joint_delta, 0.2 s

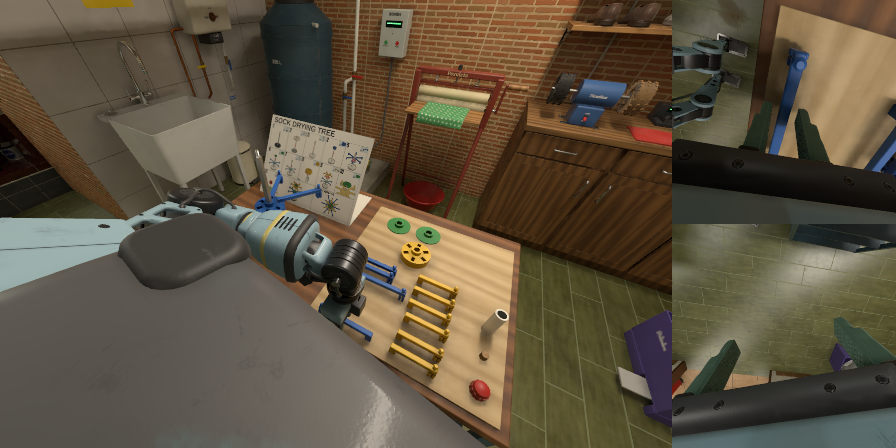R joints 114 74 -72 112 -76 114 -79, 367 -403 1197, 1 1 -100, 86 51 1, 110. L joints 67 51 -82 125 -120 86 172, 325 207 860, 0 -1 -100, 99 15 -1, 28. Torso joints 495. Base. Head 39 44. Camera 108 52 1424, 56 46 -69, 63 -78 0

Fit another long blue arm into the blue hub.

L498500499501496498501500 E500500
